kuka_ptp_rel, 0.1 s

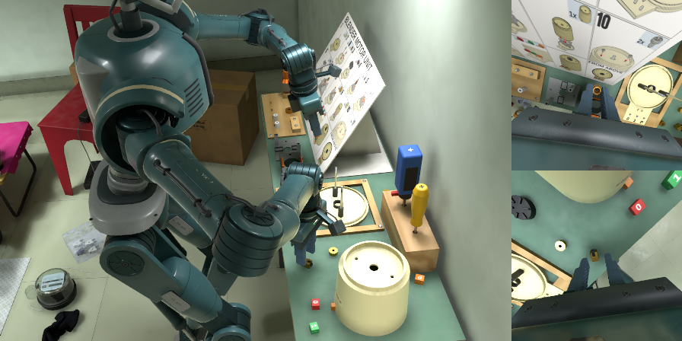R joints 87 62 -116 127 -109 69 -73, 329 -243 844, 0 -1 -100, -61 -79 0, 30. L joints 66 34 -75 119 61 -99 83, 409 102 922, 21 1 -98, 8 -100 0, 15. Torso joints 407. Base. Camera 217 -1039 1734, 2 78 -63, 99 -8 -7

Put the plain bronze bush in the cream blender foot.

R: PTP_REL {A1 -0.10, A2 -0.04, A3 -0.05, A4 -0.07, A5 -0.11, A6 -0.10, A7 0.02}
L: PTP_REL {A1 1.61, A2 -4.42, A3 -0.84, A4 -3.39, A5 0.48, A6 -0.27, A7 0.97}
L: GRIP(0.0)
SET_torso({t1 0.8})
